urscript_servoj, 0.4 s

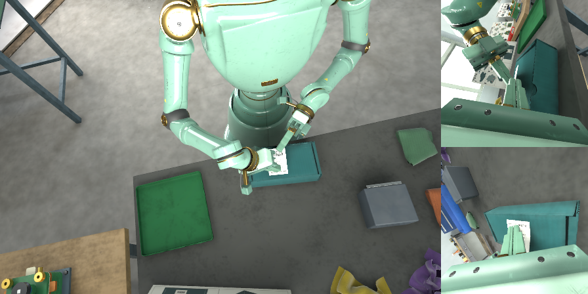R joints 35 22 -31 107 95 -105 84, 461 -57 86, 6 63 -77, -10 -77 -64, 0. L joints 4 22 -45 121 11 -25 -68, 399 -27 90, 67 -73 -17, -22 2 -97, 0. Torso joints 295. Base. Camera 737 -169 941, -42 -5 -91, 18 97 -14
servoj([0.6116, 0.3842, -0.5360, 1.8737, 1.6555, -1.8279, 1.4732]) # right
rq_move(255) # right
servoj([0.0683, 0.3870, -0.7790, 2.1146, 0.1934, -0.4316, -1.1857]) # left
rq_move(254) # left
set_torso([0.295])
set_base([0.000, 0.000, 0.0000])

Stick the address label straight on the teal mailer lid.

servoj([0.5913, 0.3758, -0.5338, 1.8537, 1.6269, -1.8038, 1.4352]) # right
rq_move(244) # right
servoj([0.0706, 0.3876, -0.7789, 2.1115, 0.1953, -0.4295, -1.1853]) # left
rq_move(246) # left
